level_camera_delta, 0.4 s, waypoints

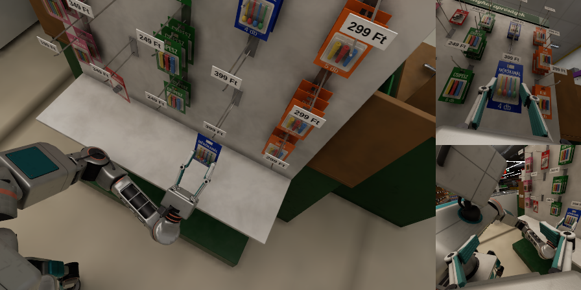R -124 642 -94, -54 18 82, 82 -11 56, 144. L 53 828 381, 39 -63 67, 87 0 -50, 59. Camera 1057, 11 88 47, 99 -12 0

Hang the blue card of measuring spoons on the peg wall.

R500500500 L506501510500500500498
